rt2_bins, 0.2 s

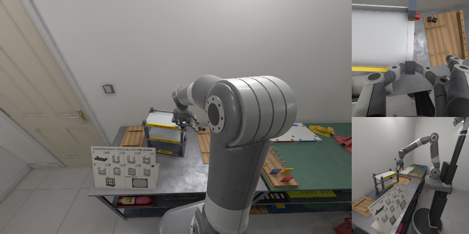R 590 -41 354, 30 -13 -95, -40 -92 0, 21, tips 0 -24 176, 30 97 176, 0 20 177, -30 102 174. Base. Camera 23 138 905, 75 -17 -64, -22 -97 0

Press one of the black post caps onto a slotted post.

0 128 128 128 128 128 128 241 128 120 131 128 128 128 128 138 132 128 125 131 128 128 128
